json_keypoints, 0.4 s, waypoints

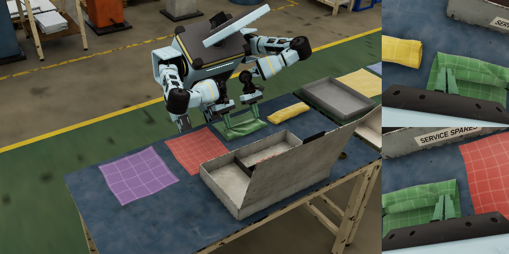R 393 -88 51, 54 1 -84, 1 -100 0, 2. L 394 89 50, 54 0 -84, -1 -100 0, 2. Base. Camera 1682 -1077 1272, -68 41 -61, 52 86 -1
{"right": {"points": [328.7, -88.7, 152.1, 393.3, -77.0, 51.1, 393.5, -99.0, 51.0]}, "left": {"points": [328.5, 89.3, 150.6, 393.7, 77.9, 49.9, 393.9, 99.9, 50.0]}, "base": [0.0, 0.0, 0.000]}

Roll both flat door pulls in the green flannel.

{"right": {"points": [326.4, -89.4, 148.0, 388.7, -78.4, 45.6, 388.8, -98.4, 45.4]}, "left": {"points": [326.0, 89.5, 148.0, 388.6, 79.5, 45.6, 388.7, 99.5, 45.7]}, "base": [0.0, 0.2, 0.000]}
